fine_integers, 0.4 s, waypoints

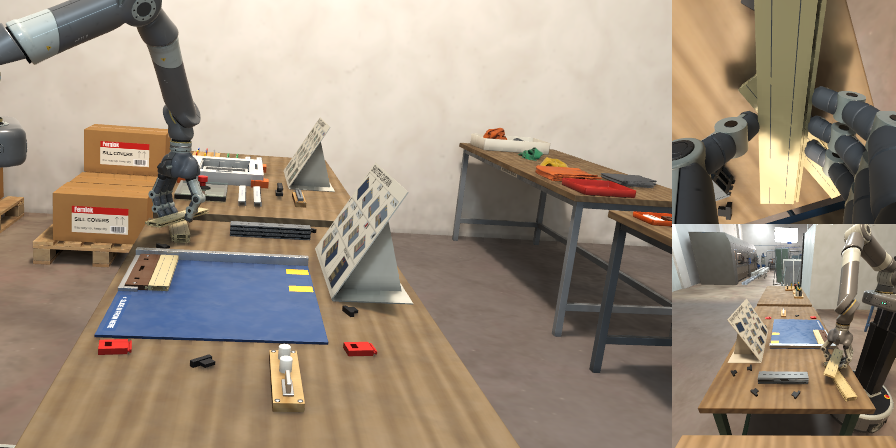R 580 222 70, 0 0 -100, -65 76 0, 46, tips 0 -35 175, 30 34 178, 0 34 178, -30 34 178. Base. Camera 44 -1709 541, 46 86 -23, 89 -46 9
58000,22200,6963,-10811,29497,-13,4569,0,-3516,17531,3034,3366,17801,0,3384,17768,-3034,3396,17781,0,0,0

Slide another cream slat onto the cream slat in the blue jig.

55532,13802,7469,1724,31491,80,3095,0,-2054,17144,3034,2417,17609,0,2523,17590,-3034,2527,17595,-12,0,0
